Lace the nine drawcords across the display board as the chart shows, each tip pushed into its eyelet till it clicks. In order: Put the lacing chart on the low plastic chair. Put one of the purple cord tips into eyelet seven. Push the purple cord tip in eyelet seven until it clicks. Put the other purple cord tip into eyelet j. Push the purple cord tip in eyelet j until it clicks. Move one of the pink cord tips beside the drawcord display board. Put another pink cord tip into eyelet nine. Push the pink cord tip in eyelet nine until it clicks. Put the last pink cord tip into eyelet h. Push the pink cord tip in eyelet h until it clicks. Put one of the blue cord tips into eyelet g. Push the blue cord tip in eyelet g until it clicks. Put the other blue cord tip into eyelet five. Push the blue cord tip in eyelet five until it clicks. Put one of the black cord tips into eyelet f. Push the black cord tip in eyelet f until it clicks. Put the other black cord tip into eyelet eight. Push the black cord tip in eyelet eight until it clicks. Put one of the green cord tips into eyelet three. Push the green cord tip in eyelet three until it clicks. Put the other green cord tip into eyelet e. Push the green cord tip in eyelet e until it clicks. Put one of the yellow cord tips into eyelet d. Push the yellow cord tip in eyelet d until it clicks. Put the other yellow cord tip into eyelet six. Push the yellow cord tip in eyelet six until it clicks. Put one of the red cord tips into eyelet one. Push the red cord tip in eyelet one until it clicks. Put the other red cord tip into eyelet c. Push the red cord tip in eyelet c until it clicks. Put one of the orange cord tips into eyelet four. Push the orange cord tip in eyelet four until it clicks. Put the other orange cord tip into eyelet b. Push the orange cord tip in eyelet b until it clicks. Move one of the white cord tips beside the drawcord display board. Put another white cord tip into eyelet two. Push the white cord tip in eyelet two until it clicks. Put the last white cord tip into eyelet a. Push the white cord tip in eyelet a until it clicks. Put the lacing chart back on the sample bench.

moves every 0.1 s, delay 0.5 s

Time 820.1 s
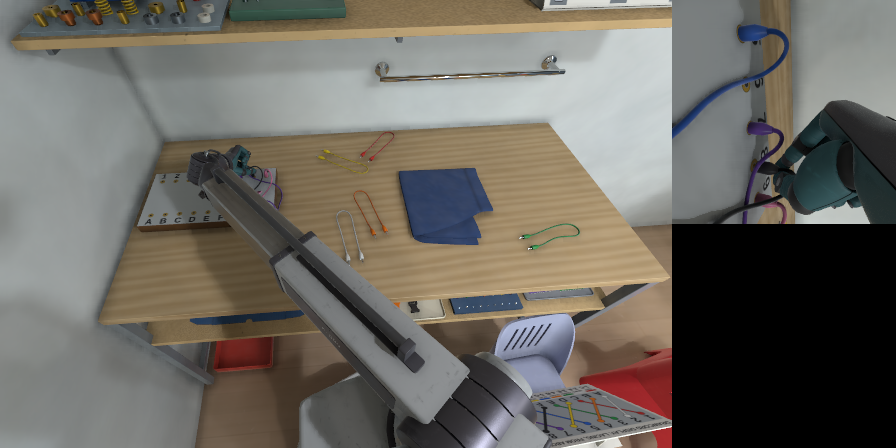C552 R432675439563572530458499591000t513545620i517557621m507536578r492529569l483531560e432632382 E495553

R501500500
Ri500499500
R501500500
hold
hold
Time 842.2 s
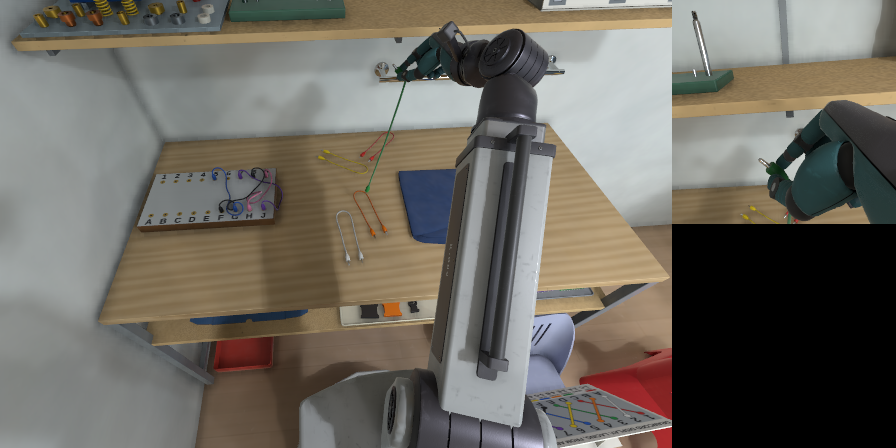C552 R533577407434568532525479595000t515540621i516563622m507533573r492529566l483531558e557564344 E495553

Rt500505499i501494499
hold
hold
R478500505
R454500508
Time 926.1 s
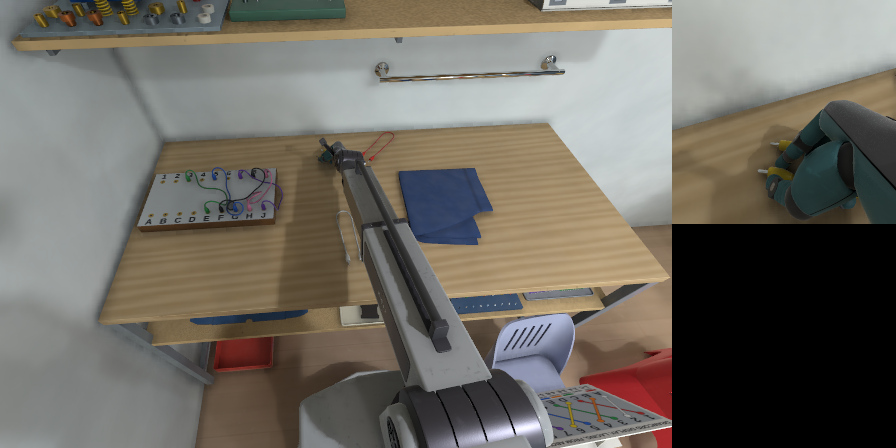C552 R487687470435569531546504589000t516540621i516562622m507534581r492530573l483531563e514648404 E495553

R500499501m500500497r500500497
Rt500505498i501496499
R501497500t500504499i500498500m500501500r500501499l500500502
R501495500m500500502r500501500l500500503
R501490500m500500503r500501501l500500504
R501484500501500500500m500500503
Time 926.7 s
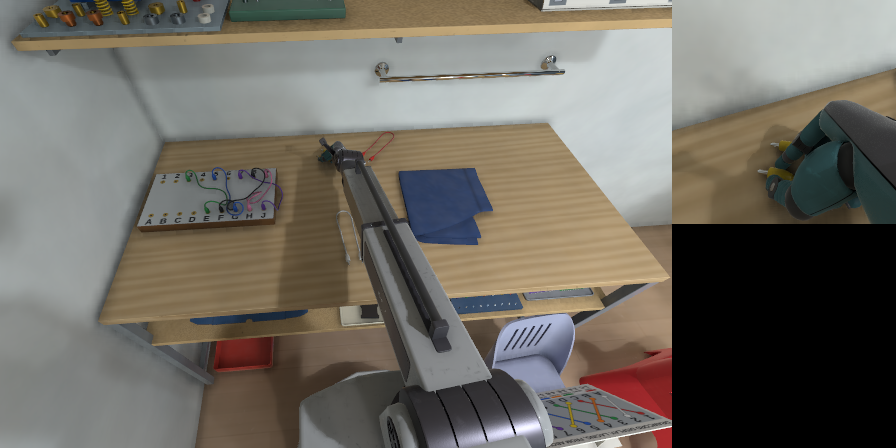C552 R487687470435569531546504589000t516539622i516561622m507533575r492528568l483531559e514648404 E495553

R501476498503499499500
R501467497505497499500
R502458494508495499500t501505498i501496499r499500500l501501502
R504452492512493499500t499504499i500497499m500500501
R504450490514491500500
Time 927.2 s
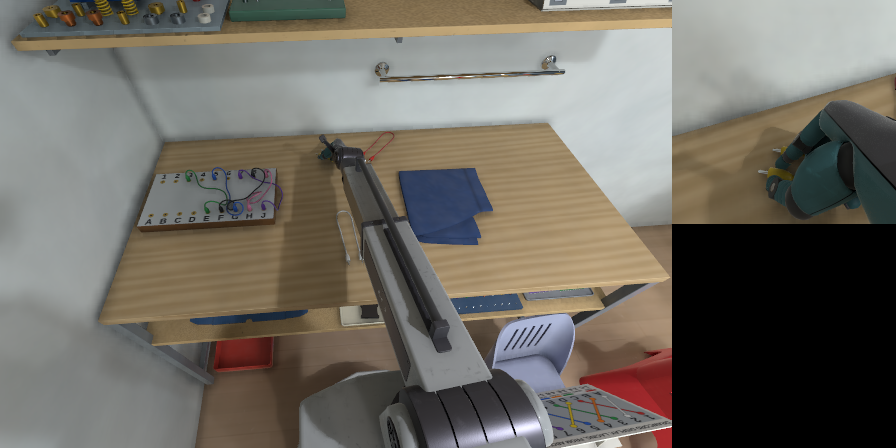C552 R487683469435569532546503589000t516539622i516562622m507533576r492529569l483531561e514644404 E495553

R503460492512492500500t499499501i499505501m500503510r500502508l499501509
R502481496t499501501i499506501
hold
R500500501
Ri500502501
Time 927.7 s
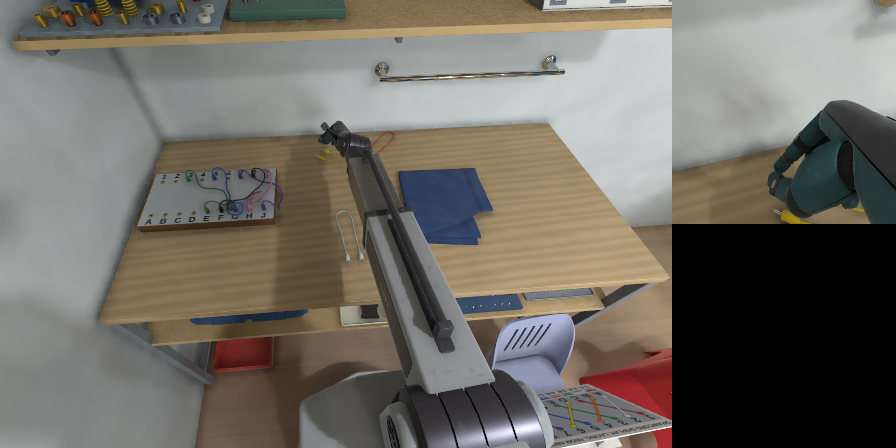C552 R488659466433565536536486592000t516543621i516558621m507533577r491530570l483531562e518630397 E495553

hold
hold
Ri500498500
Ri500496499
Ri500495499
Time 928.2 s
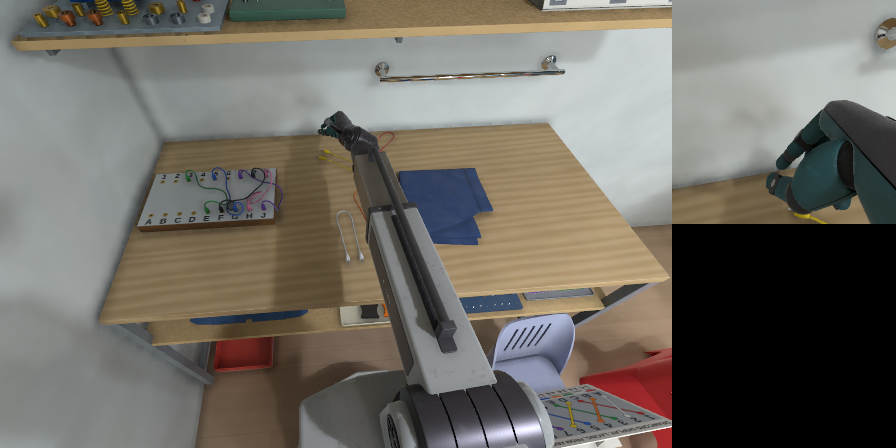C552 R488654465432563537533481592000t516542623i516564622m507536583r492532578l482532571e520628396 E495553

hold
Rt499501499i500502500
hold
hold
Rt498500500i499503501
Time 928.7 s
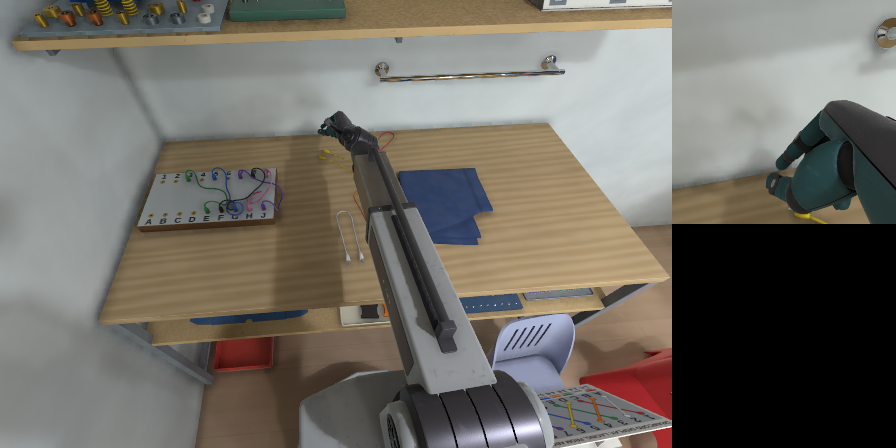C552 R488654465432563537533481592000t516541623i516561622m506536584r492532578l482532571e520628396 E495553

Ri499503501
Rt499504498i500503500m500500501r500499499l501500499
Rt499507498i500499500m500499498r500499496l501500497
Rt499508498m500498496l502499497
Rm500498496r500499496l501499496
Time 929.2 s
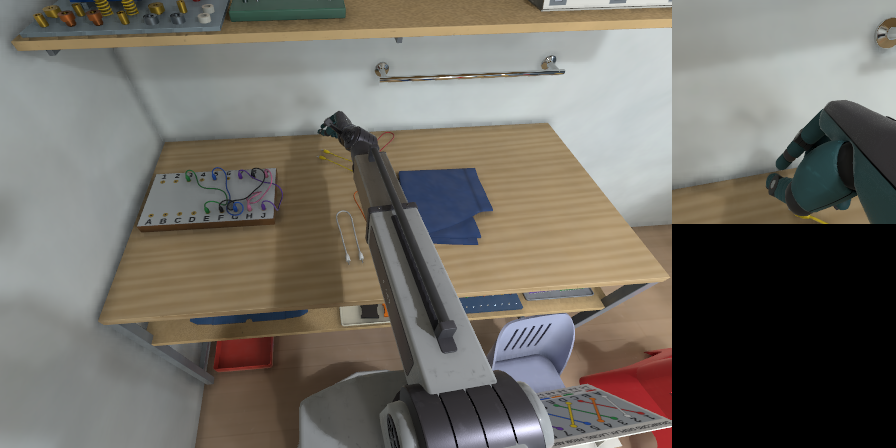C552 R488654465432563537533481592000t516541622i516564622m507536584r492532578l482532571e520628396 E495553

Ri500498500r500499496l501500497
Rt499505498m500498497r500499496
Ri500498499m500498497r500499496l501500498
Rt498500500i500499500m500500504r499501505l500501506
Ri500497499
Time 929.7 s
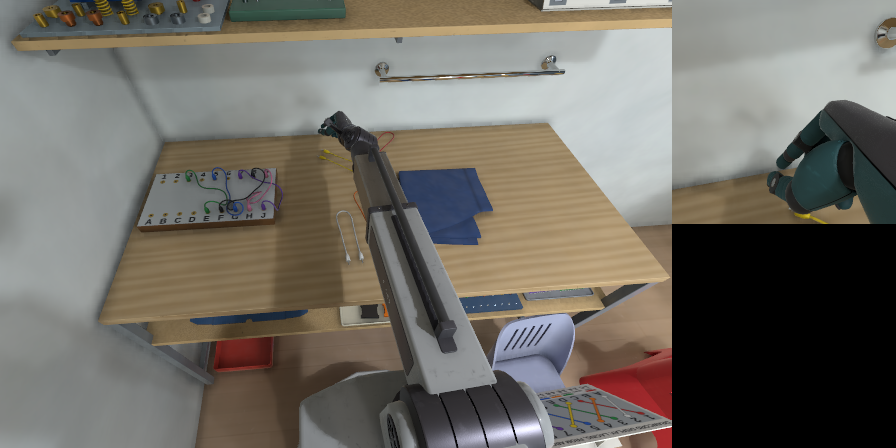C552 R488654465432563537533481592000t517544622i515564623m506536583r492531575l483531567e520628396 E495553

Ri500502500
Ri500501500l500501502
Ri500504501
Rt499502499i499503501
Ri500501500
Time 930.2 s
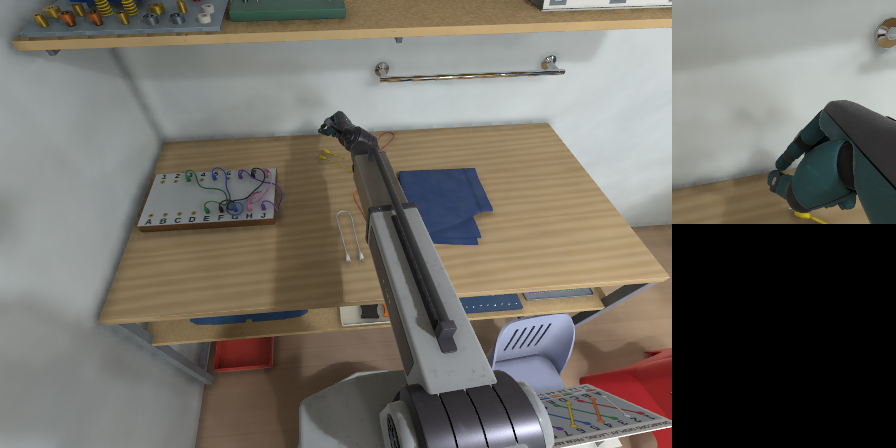C552 R488654465432563537533481592000t516543622i516562622m506536584r491531577l482531569e520628396 E495553

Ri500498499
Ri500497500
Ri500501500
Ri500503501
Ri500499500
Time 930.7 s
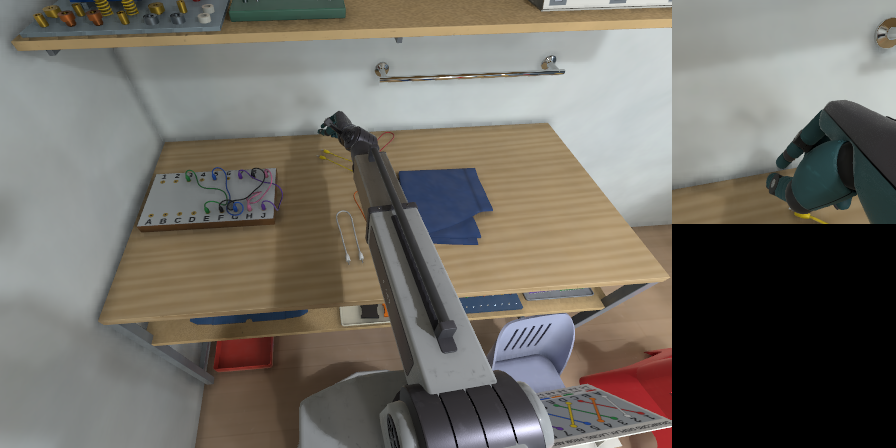C552 R488654465432563537533481592000t516542623i515565623m506536585r491531578l482532570e520628396 E495553

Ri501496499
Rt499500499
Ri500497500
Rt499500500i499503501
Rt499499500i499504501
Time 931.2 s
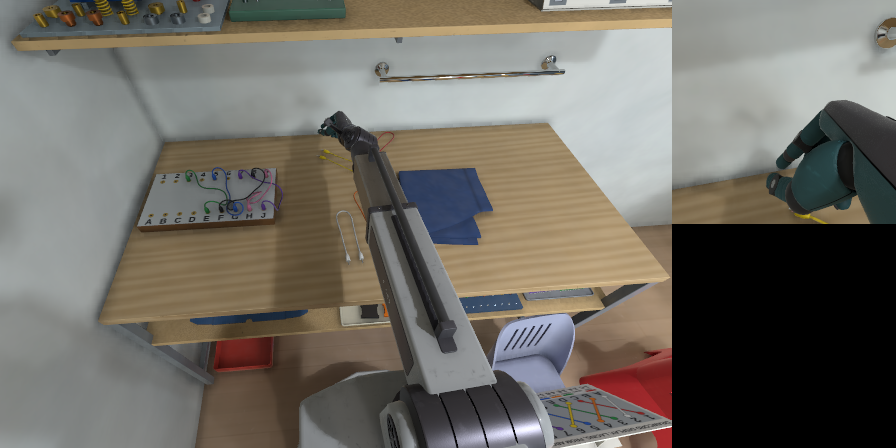C552 R488654465432563537533481592000t516542622i516565623m506536585r491531578l482532570e520628396 E495553

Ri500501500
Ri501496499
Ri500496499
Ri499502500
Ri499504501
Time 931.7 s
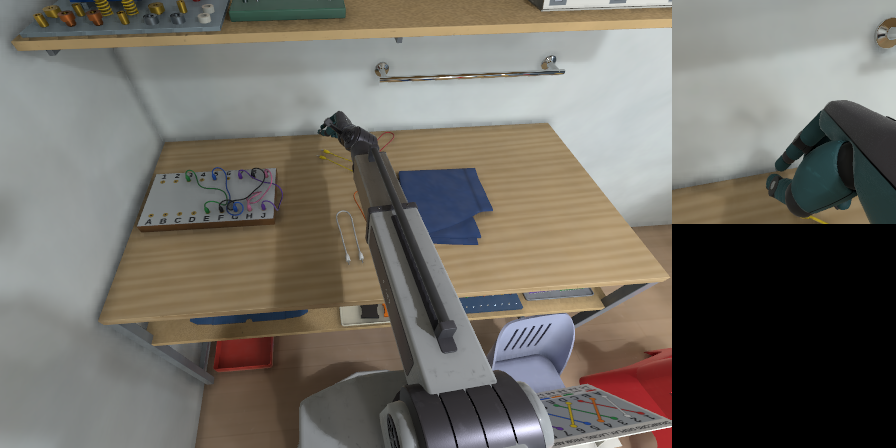C552 R488654465432563537533481592000t516540622i516563622m506536585r491531578l482532570e520628396 E495553

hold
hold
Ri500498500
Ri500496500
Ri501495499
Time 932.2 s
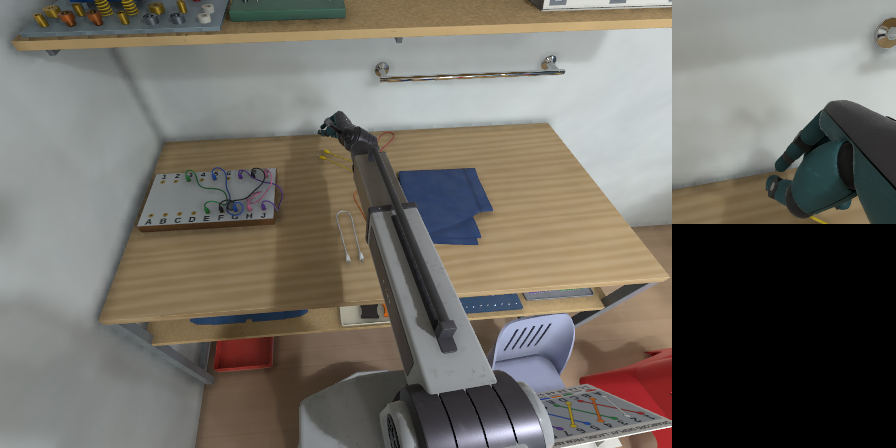C552 R488654465432563537533481592000t516539622i516563622m506536586r491531578l482532570e520628396 E495553

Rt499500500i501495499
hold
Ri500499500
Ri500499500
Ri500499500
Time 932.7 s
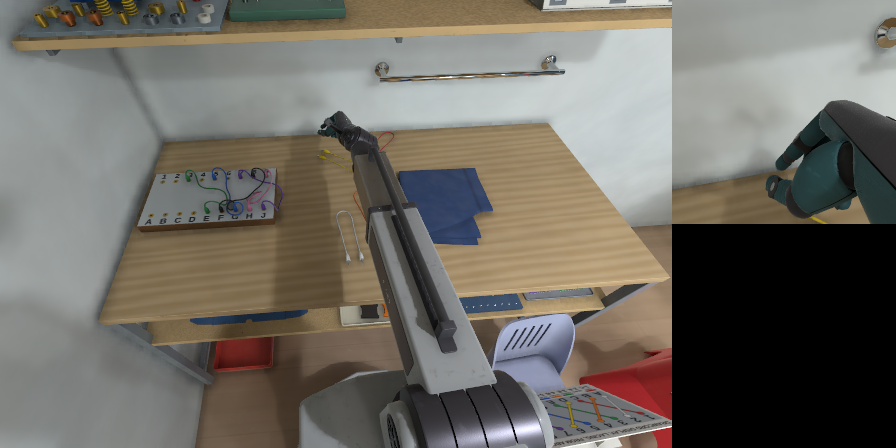C552 R488654465432563537533481592000t516539622i516561622m506536586r491531578l482532570e520628396 E495553

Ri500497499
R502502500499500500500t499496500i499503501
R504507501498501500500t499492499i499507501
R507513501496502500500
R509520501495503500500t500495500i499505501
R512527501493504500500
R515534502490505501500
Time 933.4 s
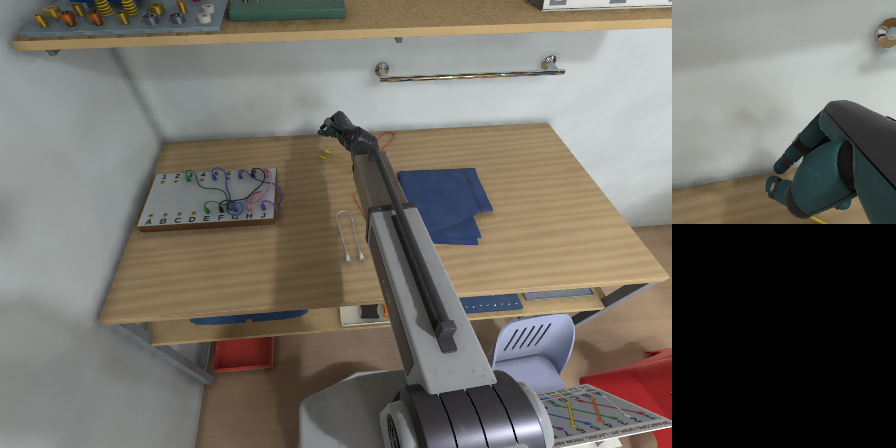C552 R488654465432563537533482592000t516539622i517556621m506536586r491531578l482532570e520628396 E495553

R516534502490505501500
R514530502492504500500
R511523501493503500500
R507515501495502500500
R504509500497501500500
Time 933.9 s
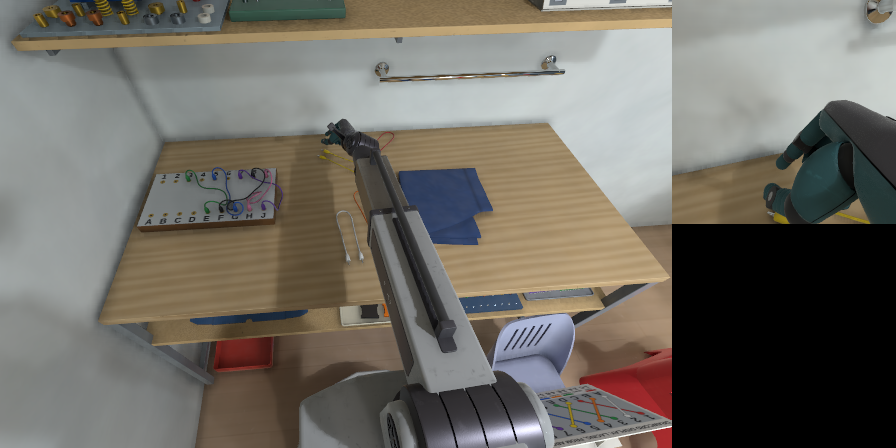C552 R493665465433566534538491592004t515531622i515564622m506536586r491531578l482532570e522634398 E495553

R502504500
hold
hold
R495502503
R489505506
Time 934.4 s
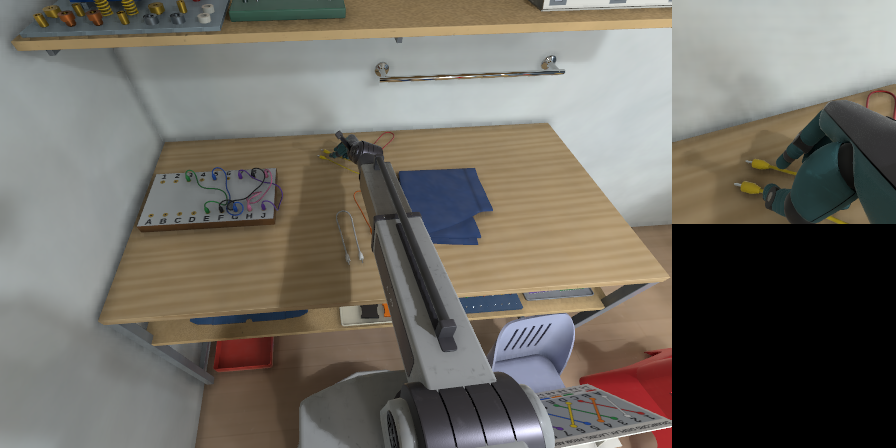C552 R499678465434569530544503590004t515531622i515564622m506536586r491531578l482532570e525640400 E495553

R483509508
R481511509
R484512508501501500500
R488512506
R493509504
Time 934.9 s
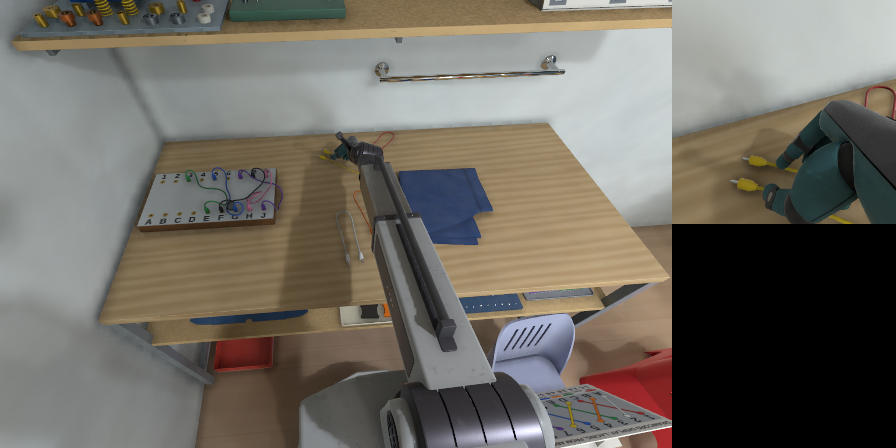C552 R497680466434570529544504590004t515531622i515564622m506536586r491531578l482532570e522641402 E495553

R497506502
hold
hold
hold
hold
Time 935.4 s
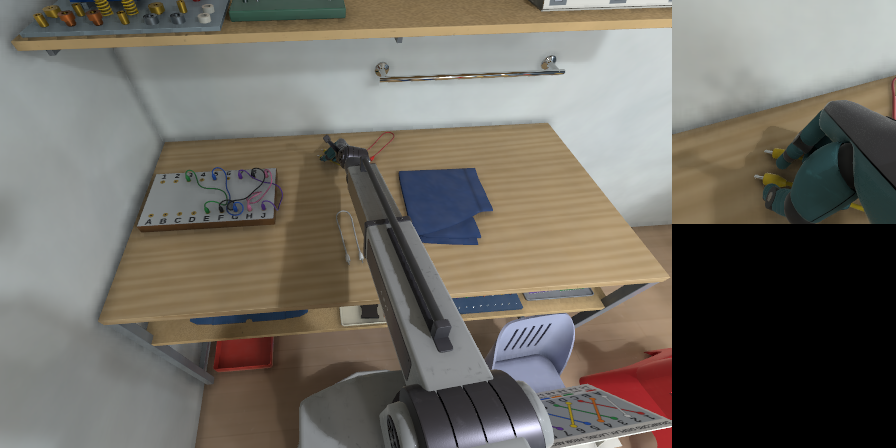C552 R489686470435569530545503589004t515531622i515564622m506536586r491531578l482532570e515647405 E495553

R501501500
R501502500
hold
R500502501
hold
R500501501t499505500i501497500
Rt499506500i501495499
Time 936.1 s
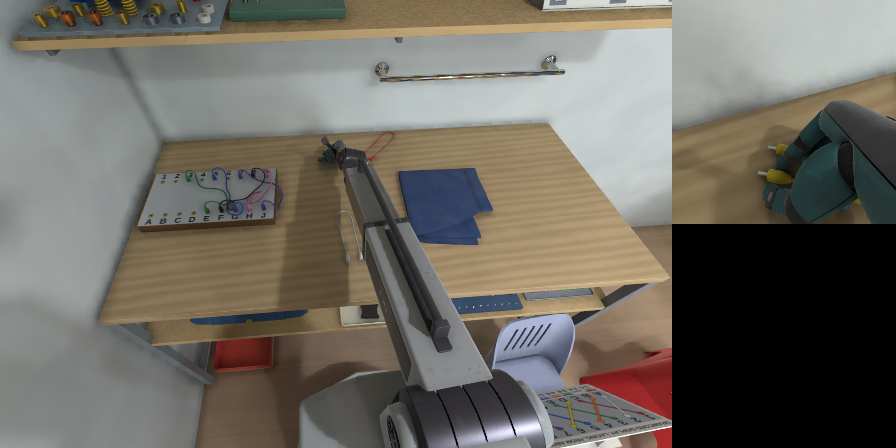C552 R488687470435569530545503589004t515531622i515564622m506536586r491531578l482532570e515648405 E495553

hold
Rt498506499i500496499
Rt498505499i499503500
Rt498504498i499505501r500500499
R501502501t499507497i500499500m500499496r501499496l501500497
Rt499506497m500498496l502499496
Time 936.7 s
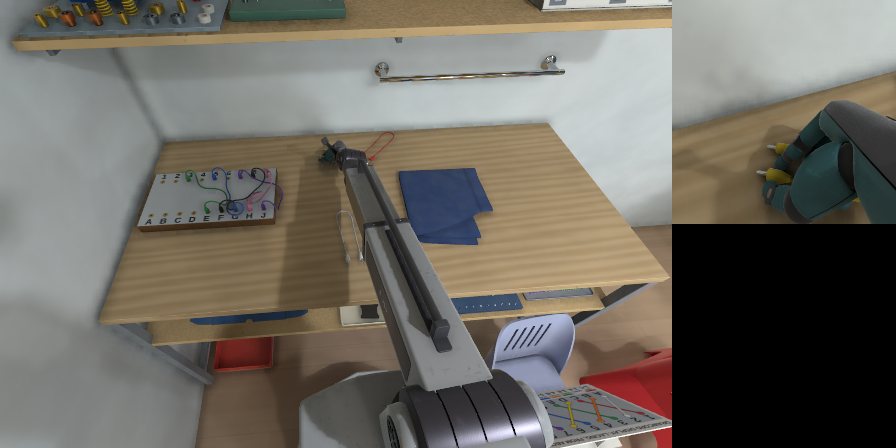C552 R488687470435569530545503589000t517535623i516560622m506536586r491531578l482532570e515648405 E495553

Rt499506498m500498496r500499496
Rt499507498i500495499m500498496r500499496l502499496
R500501500m501498496r500499496l501499496
Rm501499496r500499496
Ri501494499m501499496r500499496l501500497
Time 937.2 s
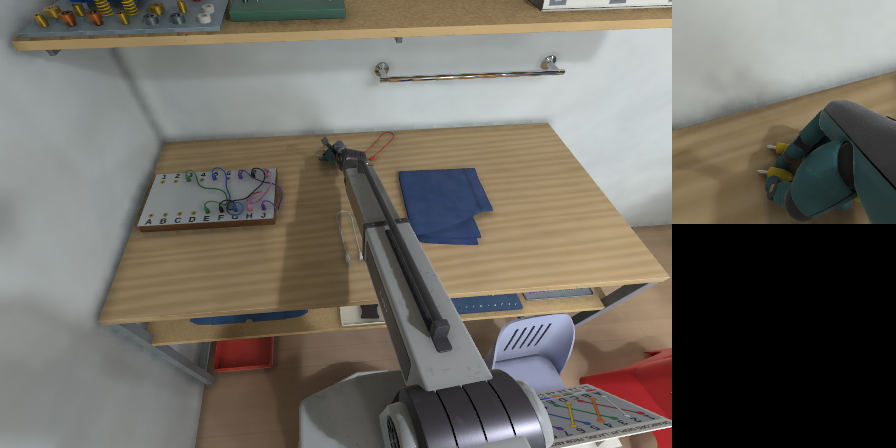C552 R488687470435569530545503589000t517539621i516562622m506535584r492531576l482532568e515648405 E495553

R501501501m500499496r500499496
Rm500499496r500499496l501500498
hold
Rm500500497r500500497l500501499
hold
R500500500
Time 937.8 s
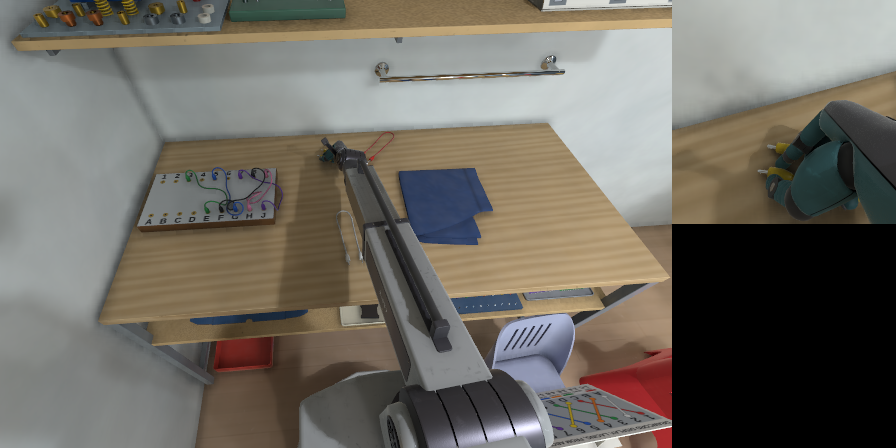C552 R488687470435569530545503589000t517539621i516562622m507533577r492529570l484530561e515648405 E495553

Rm500500498r500500497
Rt499506498i500496499m500500499
Rt500504499i500498499m500500501r500501499l501500502
Rm500501503r499501501l501500503
Rm500501504r499501502l500500504
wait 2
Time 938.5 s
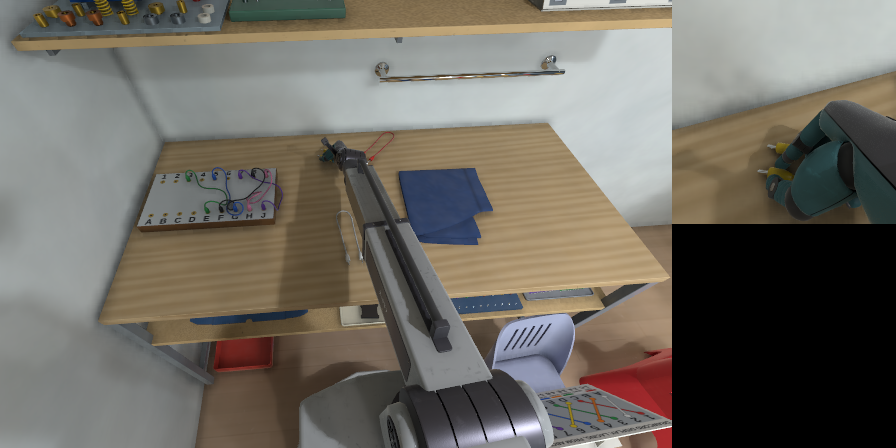C552 R488687470435569530545503589000t516539621i516562622m507533573r492529567l483531559e515648405 E495553

R501500501
hold
R501499501
R500498500
R500497500
R501495500
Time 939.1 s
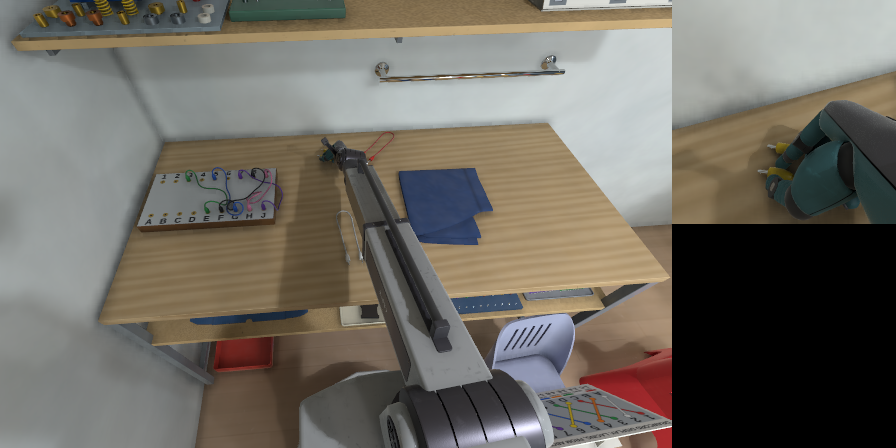C552 R488687470435569530545503589000t516539622i516562622m507534577r491530570l482531562e515648405 E495553

R501490500
R501484499
R500475496501501499500
R499467492503501498500
R498459485505502497500
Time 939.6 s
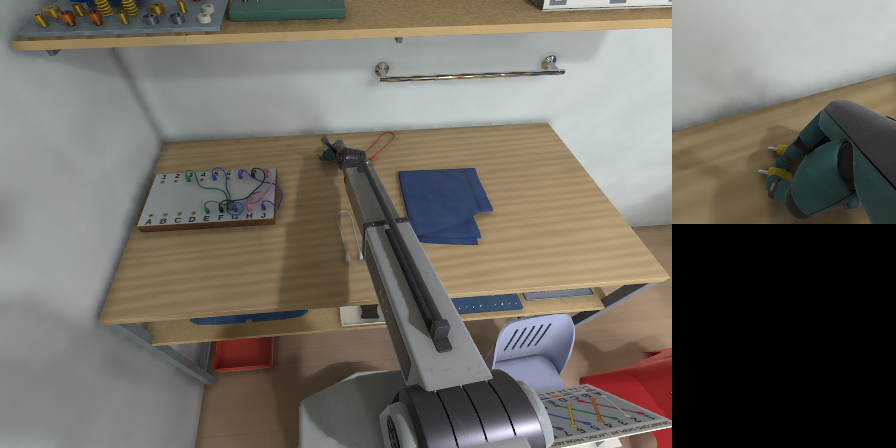C552 R488686470435569530545503589000t516539622i516562622m507534577r491530570l482531562e515647405 E495553

R497453480507504496500
R496452477507505495500
R495452476508505495500
R496452476508505494500t500505499i500495499m500500501
R495453475508505494500t501506499i501495499m500499500l501500501
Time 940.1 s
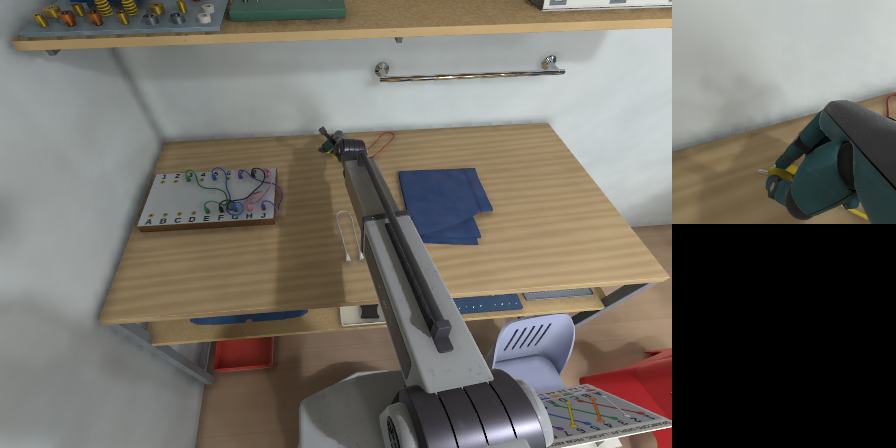C552 R488670466438570535546498589000t516539622i516562622m507534577r491530570l482531562e513634399 E495553

R495453474508505494500t501507498i501494499m500500499r500500498l501500500
R493454474507504494500t501508497i501493498m500499497r500500496l501500499
R491455474506504495500l501500498
R489456473505504496500m500499497r500500496
R486457472504503497500
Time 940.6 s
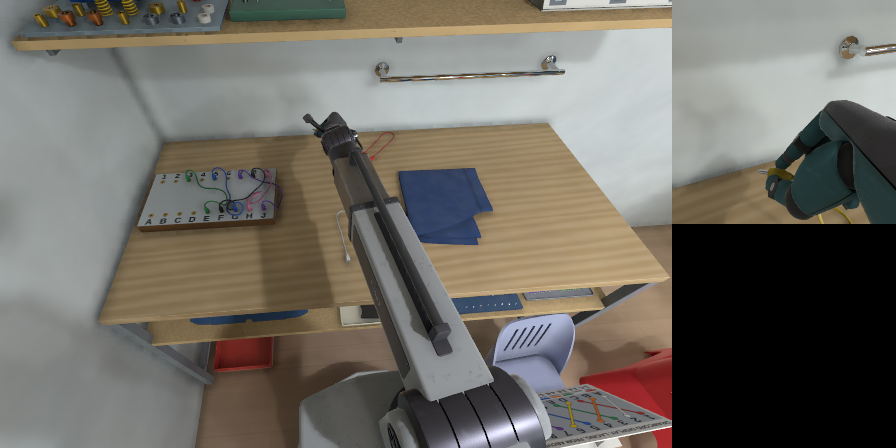C552 R486644453449570550554480582000t516539622i516562622m507534577r491530570l482531562e506616381 E495553

R483459472503502498500
R478462471501501500500
R475467472500501502500
R477476477498500503500
R481484483497498503500
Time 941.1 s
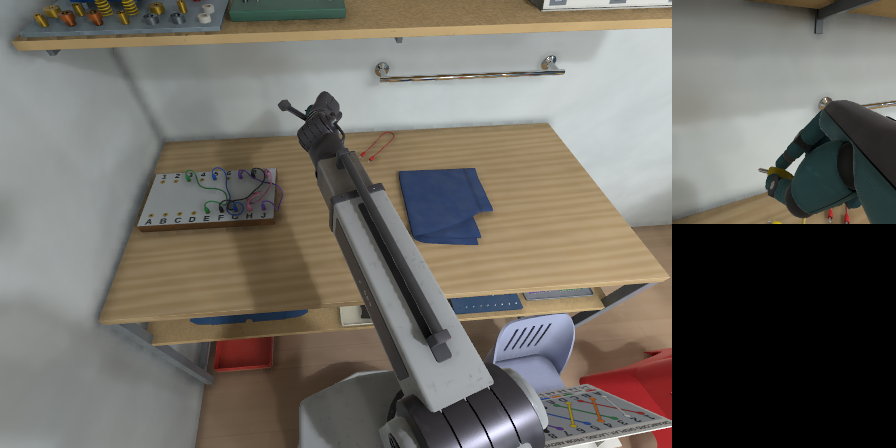C552 R481618438460568561557466575000t517540622i516562622m507533574r492530567l483531559e498599363 E495553

R483488486498498503500
R481488485498498503500
R473485481497498504500t500505498i501495499
R466482477496497505500t500504499m500500502r500500501l501500502
R469482480496496505500m500501503l501500503
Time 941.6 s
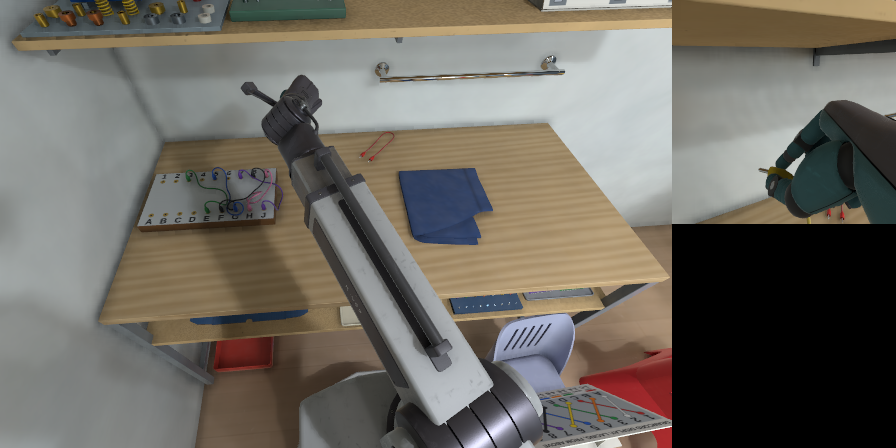C552 R469602424459568561559468575000t517540622i516562622m507533574r492530567l483531559e488586351 E495553

R476485486497495503500r500500502l501500504
R478487490498495502500t500506498
R477489491499495501500t500507497i500494499r500500499l500500501
R475491490500494501500t500508497m500499500
R473492489500494500500i501492498m500499498r500500496l501500499
